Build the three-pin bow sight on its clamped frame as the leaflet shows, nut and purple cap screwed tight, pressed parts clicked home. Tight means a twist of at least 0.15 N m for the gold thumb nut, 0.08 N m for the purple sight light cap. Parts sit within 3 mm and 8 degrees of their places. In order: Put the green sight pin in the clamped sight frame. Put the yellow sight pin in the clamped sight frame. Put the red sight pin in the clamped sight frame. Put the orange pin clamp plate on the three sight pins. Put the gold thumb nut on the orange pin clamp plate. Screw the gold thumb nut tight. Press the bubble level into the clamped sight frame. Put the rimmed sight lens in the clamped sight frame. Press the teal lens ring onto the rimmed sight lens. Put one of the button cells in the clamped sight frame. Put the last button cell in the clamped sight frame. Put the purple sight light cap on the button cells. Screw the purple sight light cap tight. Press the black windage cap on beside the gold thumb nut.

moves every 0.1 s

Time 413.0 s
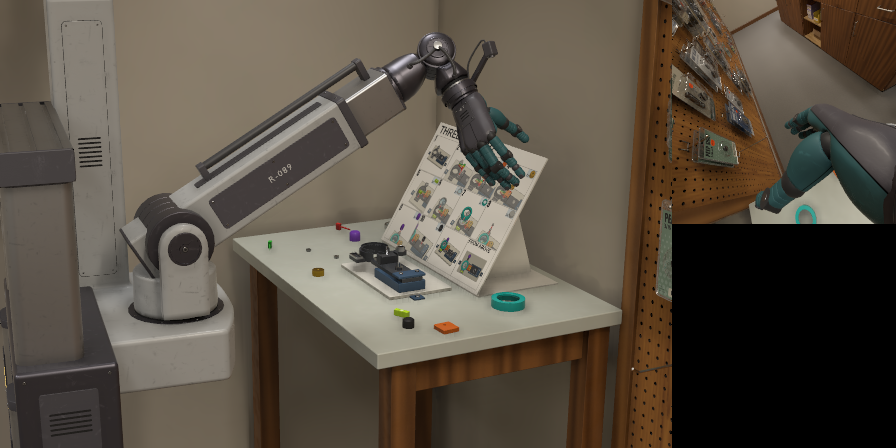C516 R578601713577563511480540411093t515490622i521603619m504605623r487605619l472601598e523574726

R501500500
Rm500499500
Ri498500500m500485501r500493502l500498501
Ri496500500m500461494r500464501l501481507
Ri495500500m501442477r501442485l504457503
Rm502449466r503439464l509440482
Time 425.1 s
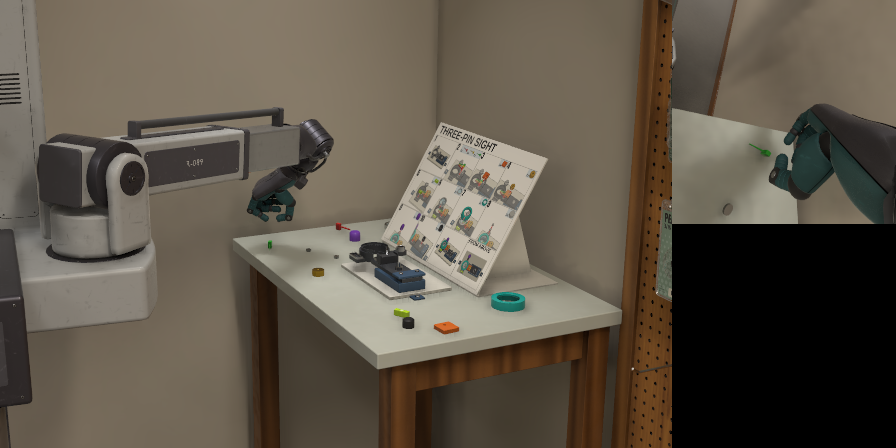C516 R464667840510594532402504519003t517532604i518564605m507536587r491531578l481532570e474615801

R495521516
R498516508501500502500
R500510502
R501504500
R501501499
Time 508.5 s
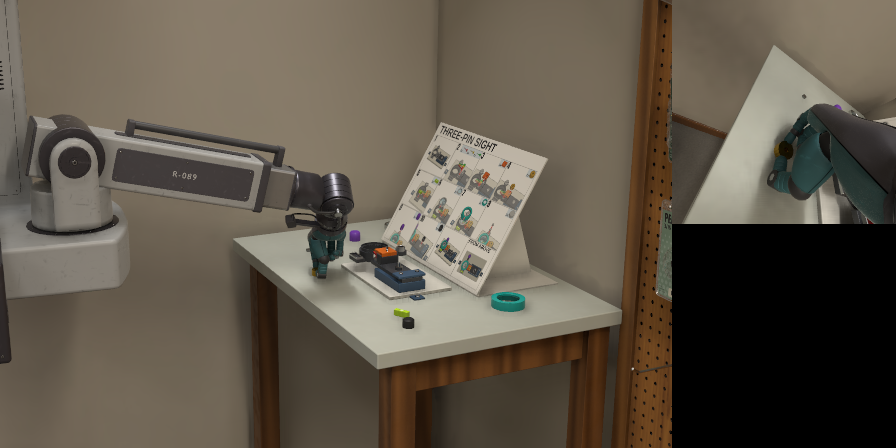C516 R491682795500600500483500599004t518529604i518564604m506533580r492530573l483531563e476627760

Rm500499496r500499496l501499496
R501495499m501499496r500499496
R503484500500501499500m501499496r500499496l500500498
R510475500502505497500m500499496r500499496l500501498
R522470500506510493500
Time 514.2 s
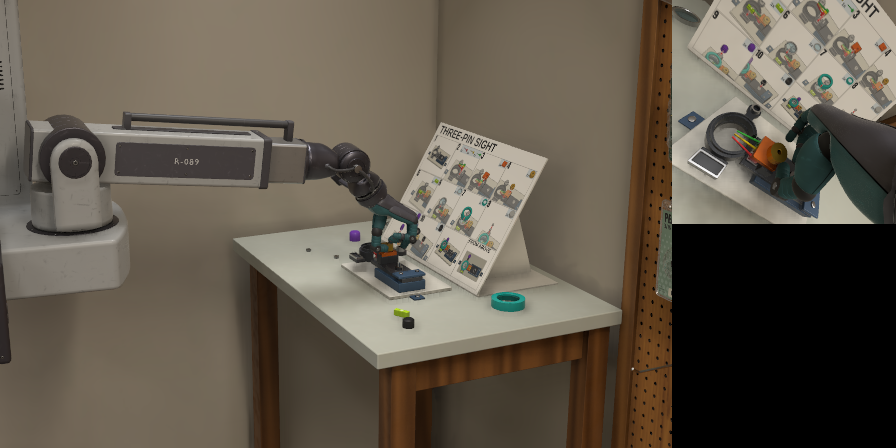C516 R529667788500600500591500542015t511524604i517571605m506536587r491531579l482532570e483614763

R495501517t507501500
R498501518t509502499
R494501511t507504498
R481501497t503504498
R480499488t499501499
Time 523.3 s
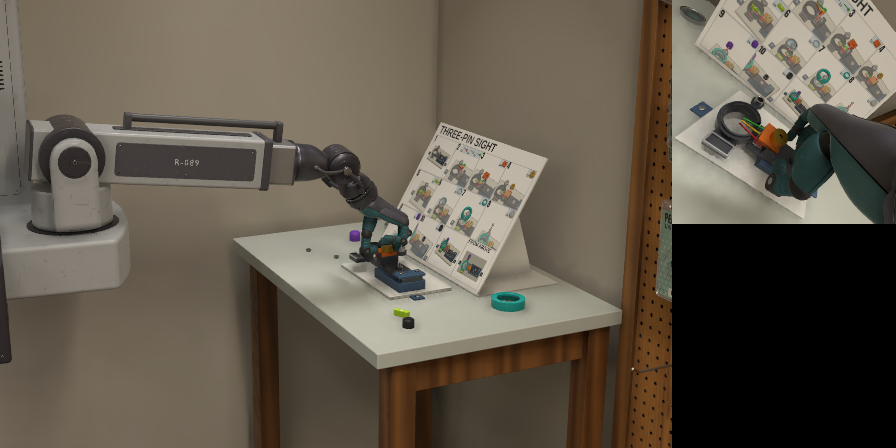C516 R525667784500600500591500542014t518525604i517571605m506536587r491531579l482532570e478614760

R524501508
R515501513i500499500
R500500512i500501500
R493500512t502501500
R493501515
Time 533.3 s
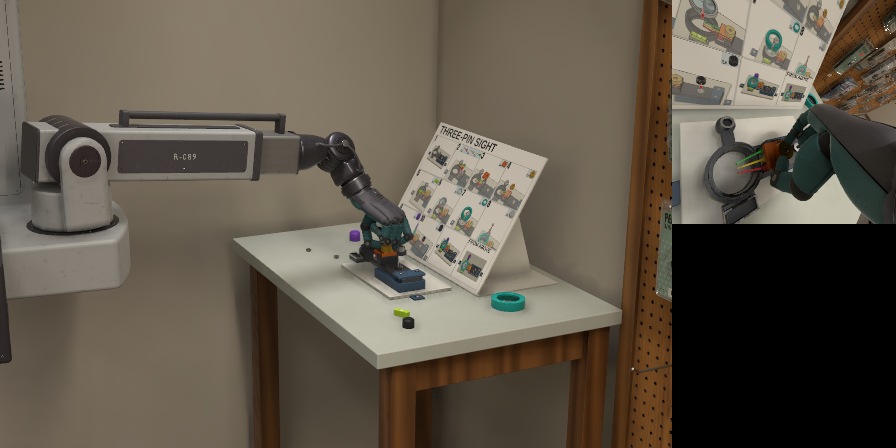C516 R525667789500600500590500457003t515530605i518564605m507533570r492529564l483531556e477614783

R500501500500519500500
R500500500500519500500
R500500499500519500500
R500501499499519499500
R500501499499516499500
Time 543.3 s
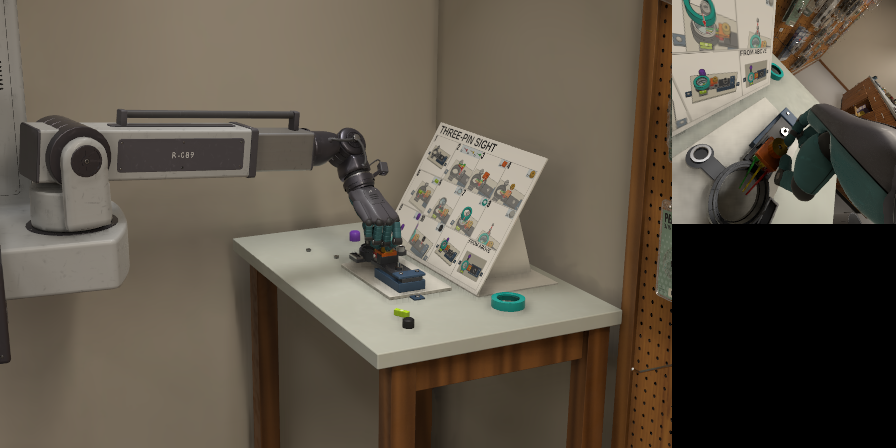C516 R523667787501600500557500418000t512534604i519560604m507532570r493529564l483531556e484615793

hold
R505500503t505510496i502490494
Rt501502499i500497499r500500499
Rt500499500i499500500r500500501l501500500
Rt501498500r499500500l499500500
Ri500500499r500500499l499500500
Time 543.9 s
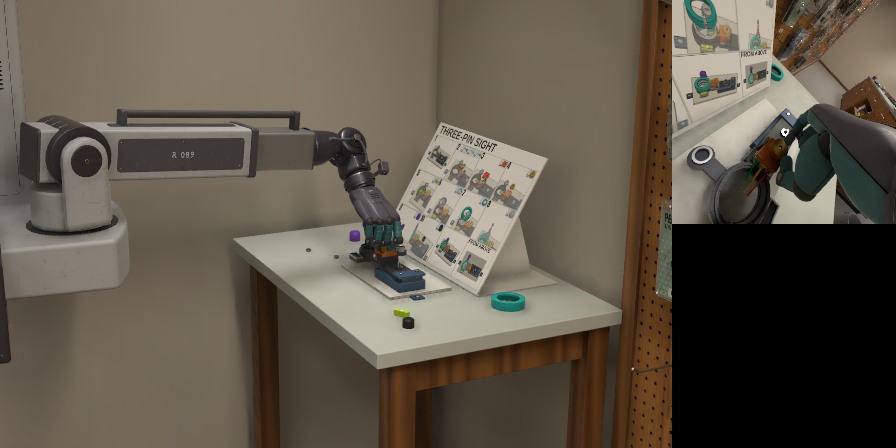C516 R524667787501600500557500418000t510534604i518562605m507532570r493529565l483531556e485615794

Rt502498500i500500499r500500499l500500501
Rt503495500i500503500l501500500
Rt504491500i499508500m500501507r500500503l501499504
Rt507489501i499509500m500501511r499501509l500500509
Rt505494500m500502511l500500506
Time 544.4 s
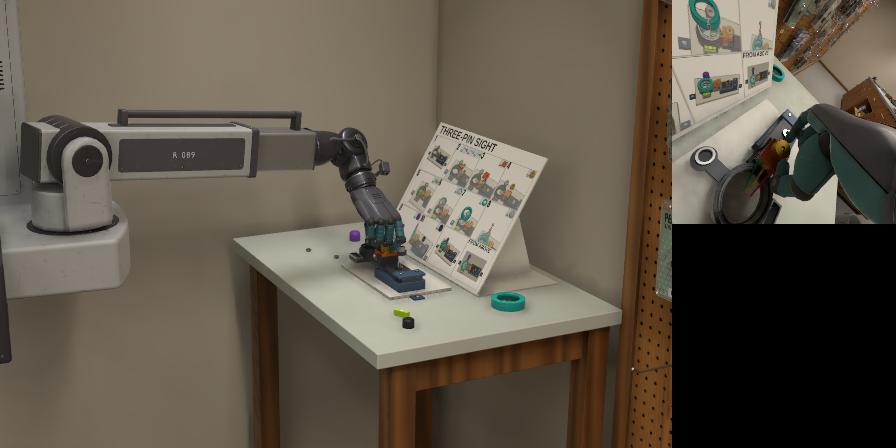C516 R524667788501600500557500418012t514524604i517570605m507532576r492529568l483530560e485615794

Rt503500500i500501501m499503509l500501508
Rm499503506r500501503l500501506
Rm499502505r500501503l500501506
Rr500501503l500501502
R501500500500497500500r499501502l500501502
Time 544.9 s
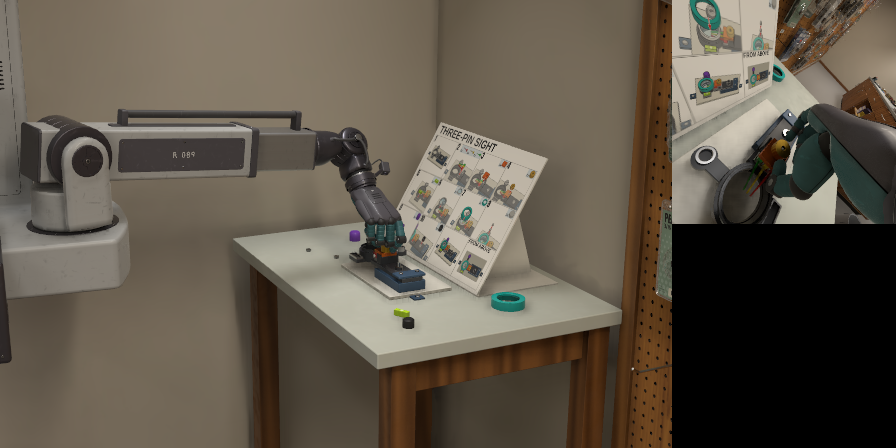C516 R524667788501600500557500418014t517524604i517571606m506536586r492531576l482531569e485615794

R502500501500489501500l500501502
R503500502500481501500r500500501
R503500501500475500500
R502500500501471500500
R501500499501470500500
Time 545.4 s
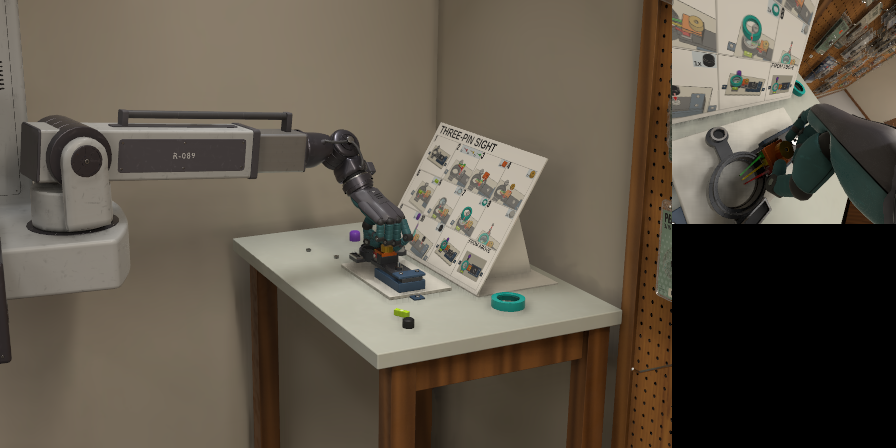C516 R525667789499600500583500444014t517524604i517571606m506536587r491531578l482532570e480615787

R501500499501470500500
R501500499501470500500
R501500499501470499500
R501500499501469499500
R502500498501470500500
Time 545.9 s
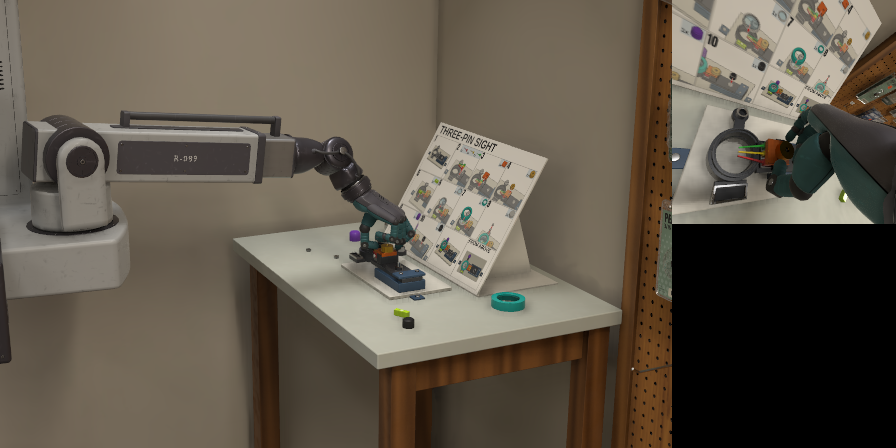C516 R525667789500600500600500492014t517524604i517571606m506536587r492531578l482532570e476614774

R502500499501470500500
R501500499501472500500
R501500499501479500500
R502501499501486500500
R501501499501493500500
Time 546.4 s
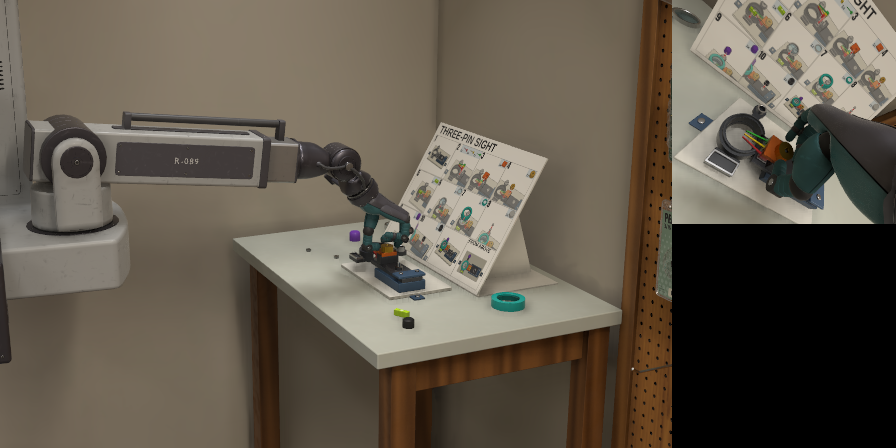C516 R526667789500600500592500539014t517524604i517571606m506536587r492531578l482532570e479614764

hold
hold
hold
R501500500t501503500i500497500
Rt501505499i501495499
Ri500495499
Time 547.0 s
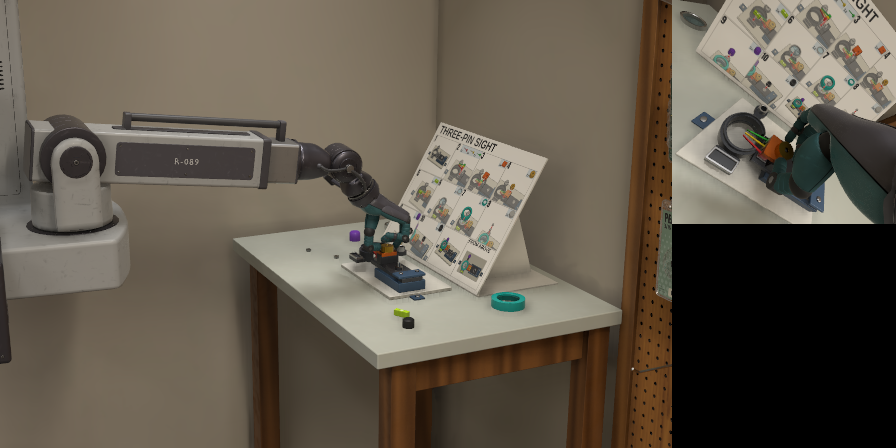C516 R526667789500600500591500542009t518528604i518568605m506536587r492531578l482532570e479614764

Rt500503500i500495499
Ri500495499
Rt500498500i500499500
Rt501506497i502492496m501500498r500499497l501500498
Rt501514493i503485491m501498496r500499496l501499496
Rt502517492i504482489m500498496r500499496l502499496
Rm500498496r500499496l502499496
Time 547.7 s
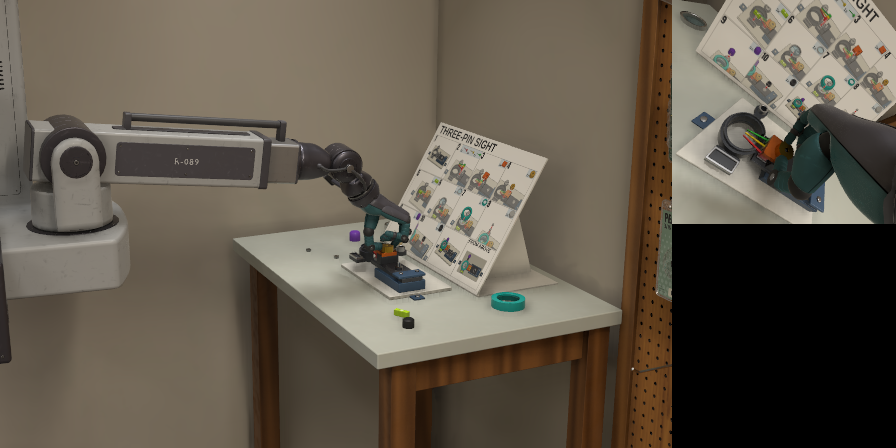C516 R526667789500600500591500542004t518530604i518564604m506534583r492530575l483531566e479614764

Rt502519491i504481488m500498496r500499496l502500496
Ri504481489m500499496r500499496l501499496
Rm500499496r500499496l501499496
R501501499500502500500m500499496r500499496l500499496
R501501499500509500500i504481488m500499496r500499496
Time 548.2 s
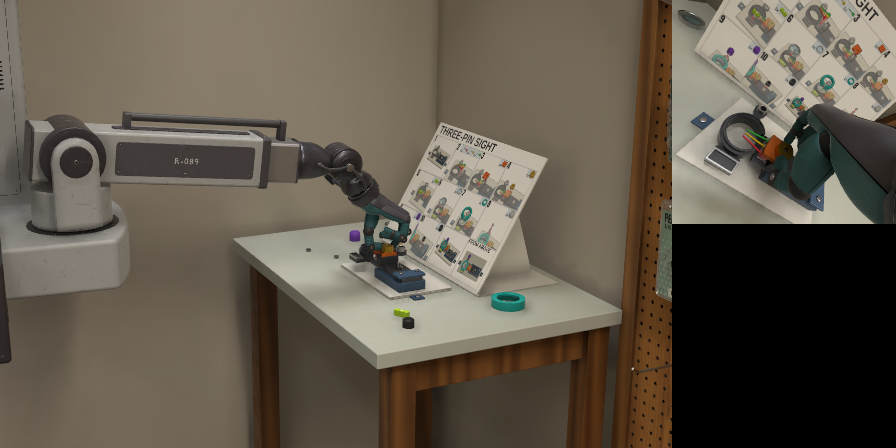C516 R526667789500600500592500539003t517530604i518564605m507532577r492529569l484530560e479614764

R501501499500516500500m500499496r500499496
R501501499500519500500m500500496r500500496l500501499
R501501499500519499500
R501501498500519499500
R501501498500518499500m500501498r500500497l500500499
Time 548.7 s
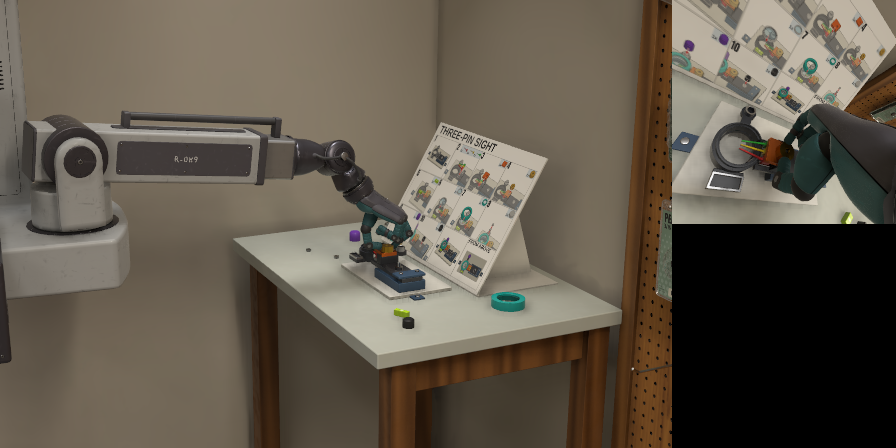C516 R525667789500600500600500507002t512530604i518564605m507532572r492528566l483531557e476614771

R501501497500513499500
R501501497500509500500t509519489m500500498
R501501498501508500500
R500501500501507499500
R500501500500506499500
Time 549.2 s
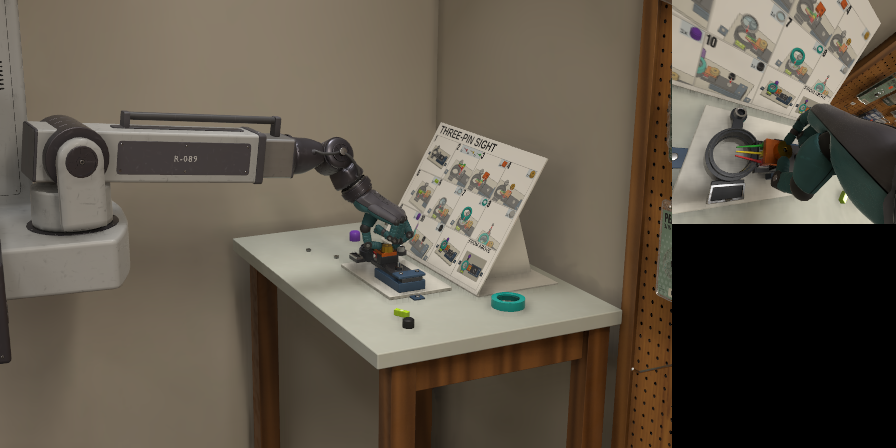C516 R525667788500600500600500492002t514530604i518564605m507532570r492528564l483531556e476614774

R500501500500508500500
R500501500500513500500
R500501500500516500500
R500501500500513500500
R500501500500509499500
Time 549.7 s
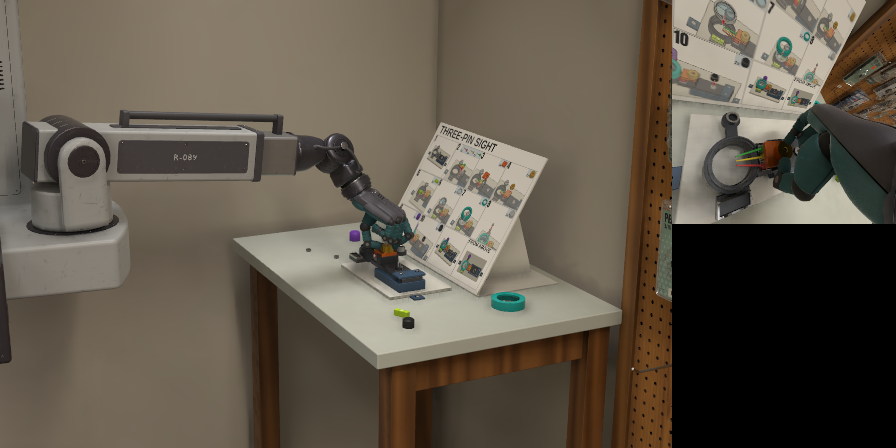C516 R525667789499600500596501473002t512531604i518564605m507532570r492528564l483531556e477614779

R500501500500508499500t510519489i504482489r500501498
R501500499500498500500
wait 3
Rt511519488
Rt507511495i502490495
Rt500501500i500499500r500500499
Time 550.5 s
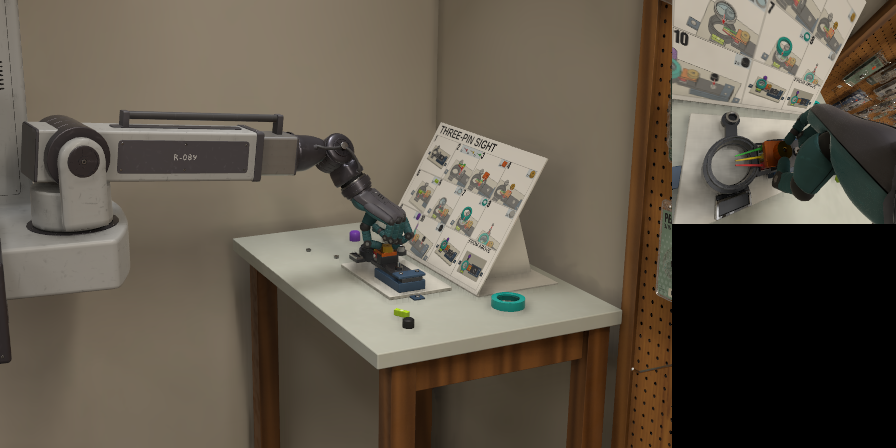C516 R525667788499600500596501474003t513531605i518564605m507532570r492529564l483531556e477614779

Rt500499500i500501500r500500501
R501501500500501500500r499500500
Rt501498500i500500499r500500499
Rt500498500i499501500r500500499
Rt500494501i499504500
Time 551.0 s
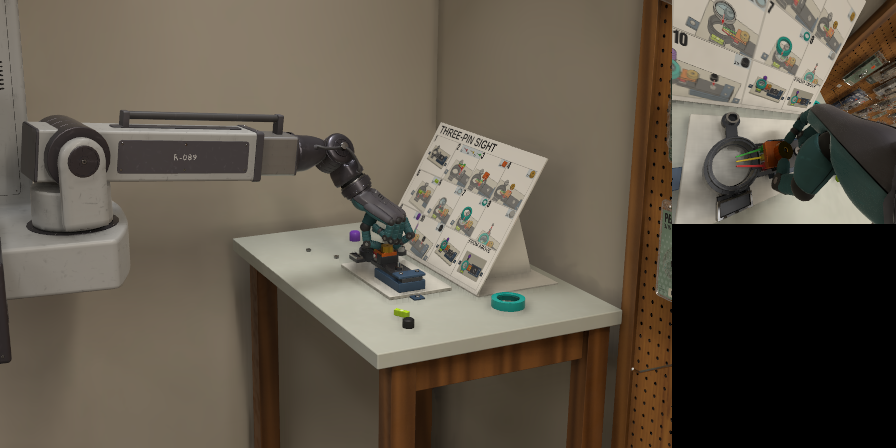C516 R525667789499600500596501473006t513529605i518566605m507532570r492529564l483531556e477614779

Rt502495500i499506500m500501508r500500503l500499505
Rt503497499m500502509r499501510l500500508
Rt504500499i500502500m500503510l500500508
R501499499m500503509r499501505l500502508
R501496499i500499500m499502507r500501503
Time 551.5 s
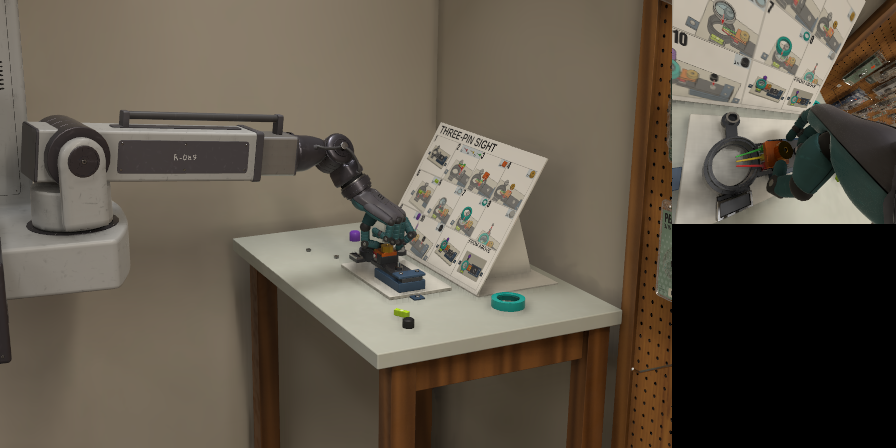C516 R525667789499600500596501473014t516524604i517572605m507535581r492530574l482530565e477614779

R501494499m499501505r500501503l500502505
R501493500r500501503l500501502
R500494500m500501502l500501502
Rl500501502
R501500499
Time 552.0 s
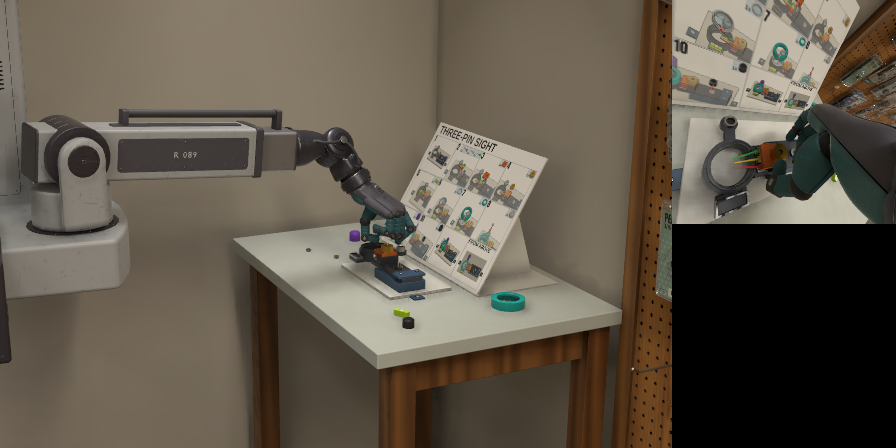C516 R525664789500600500596501473014t517525604i517571605m506536587r492531578l482533570e476612779

hold
R501500499
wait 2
R502493499500498500500t500497500i500503500
R503487497501494498500t500496501i500504500
R506489491502486496500
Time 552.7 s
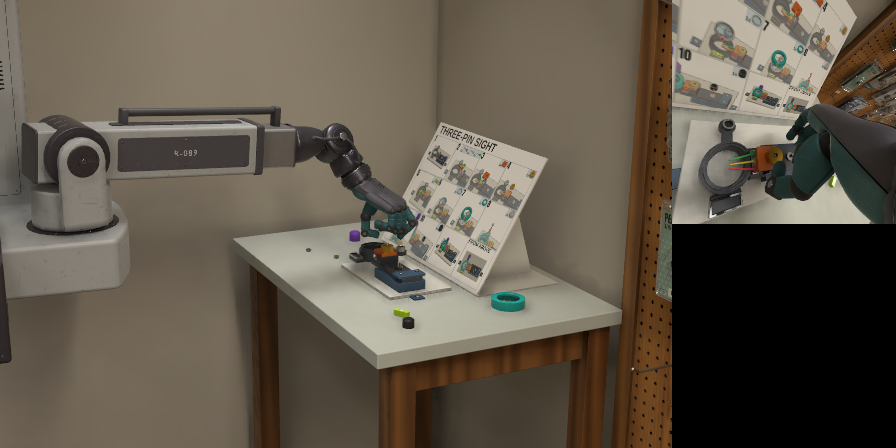C516 R526660788501600501598499480019t517522605i517574605m506536587r492531578l482533570e476610778

R509494486502477493500
R510498484501471491500
R510500483501469490500
R510502481500469490500
R509503480499469490500
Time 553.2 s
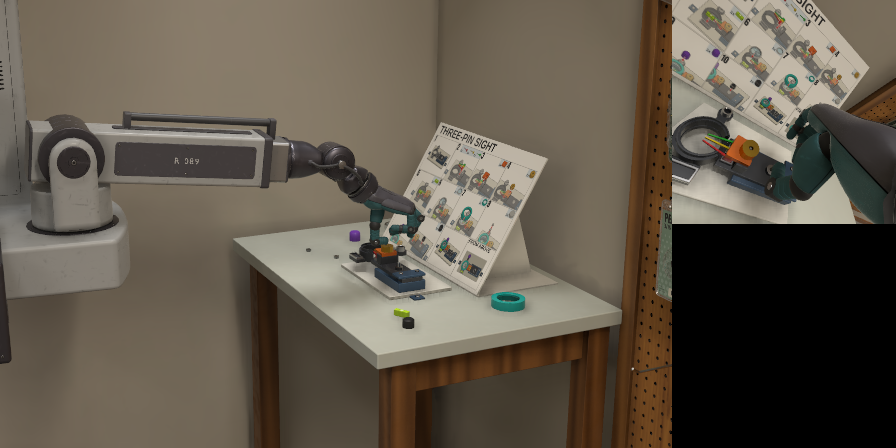C516 R531660779516599505593484533020t517521605i517575605m506536587r492531578l482533570e475612758

R508503479497469490500
R507504479496469490500
R505505479495469490500
R504505478493469491500
R502505478492469492500
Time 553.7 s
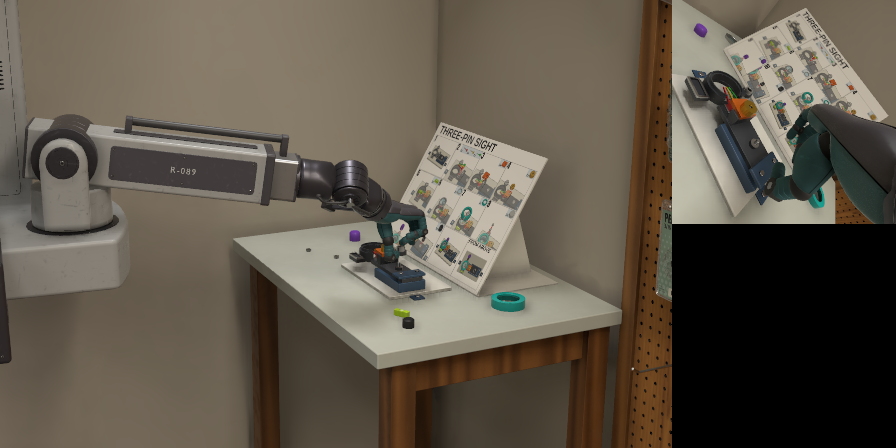C516 R534662768529595507555477580020t517521605i517575605m506536587r492531578l482533570e482616738

R500506477491469494500
R499507477490469496500
R499507477490469497500
R499507477489470499500
R499507476488470502500
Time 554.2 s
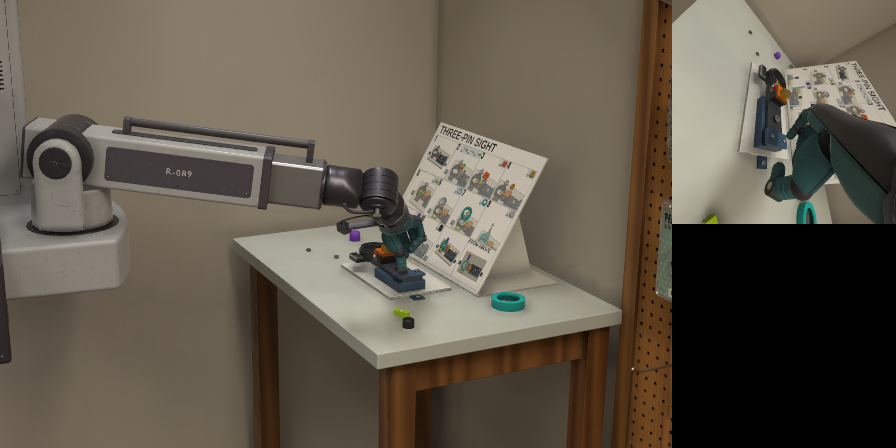C516 R533665755532595507501492600020t517521605i517575605m506536587r492531578l482533570e494616725

R499508476489469504500
R499508477489469506500
R499509478490470508500
R500509478491470510500
R501509478491470511500
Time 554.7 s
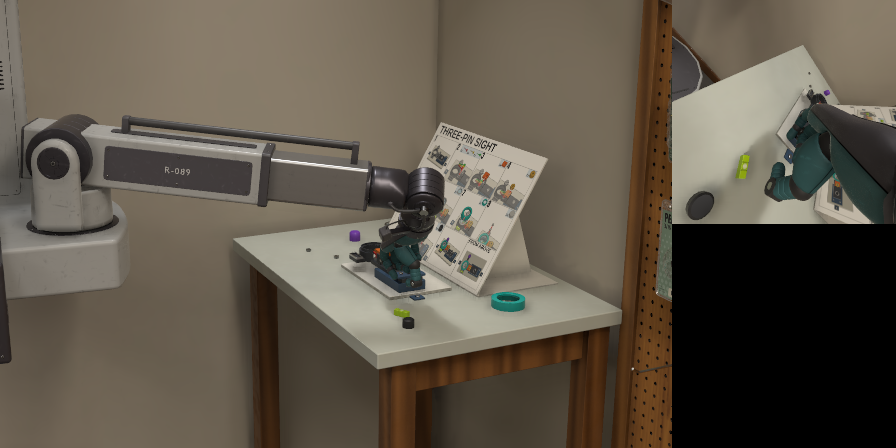C516 R532670743517598504447506585020t517521605i517575605m506536587r492531578l482533570e514616720

R501510480492471512500
R501511483494475511500
R501512486496480510500
R501513491498487507500
R500512495498493504500
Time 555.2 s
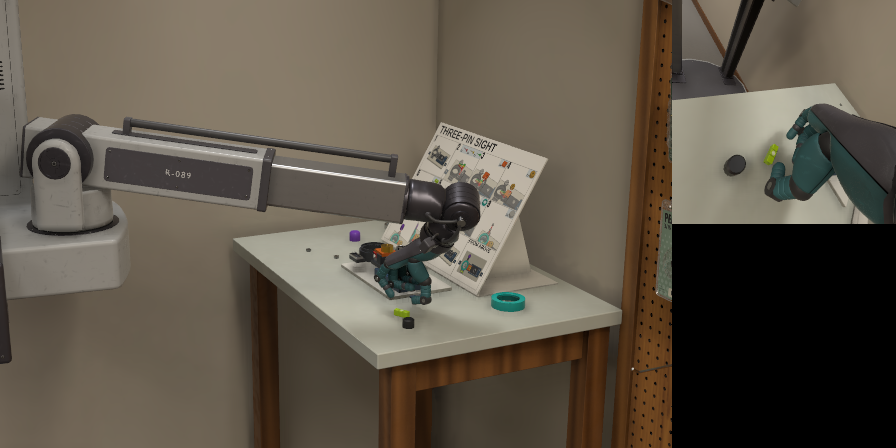C516 R531676736501600501420500559020t517521605i517575605m506536587r492531578l482533570e530622722

R500507498
hold
R501500500500500501500
hold
hold
hold
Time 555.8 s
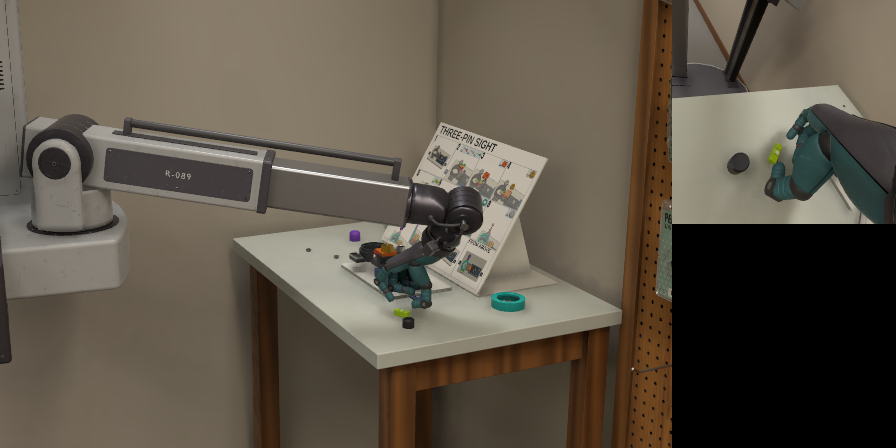C516 R531677735500600500419500558020t517521605i517575605m506536587r492531578l482533570e531624722

R499506499
R498511498500500499500
R499511498
R500509499
hold
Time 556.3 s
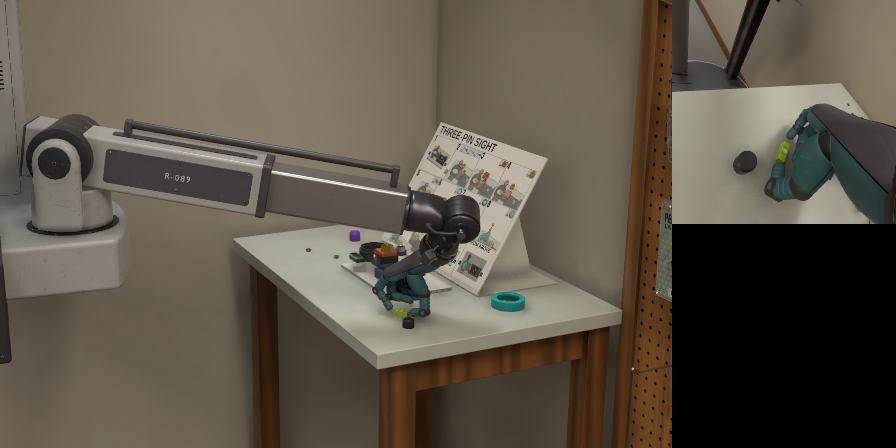C516 R530682735500600500419500558020t517521605i517575605m506536587r492531578l482533570e530628722

hold
hold
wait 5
R500500501
hold
hold
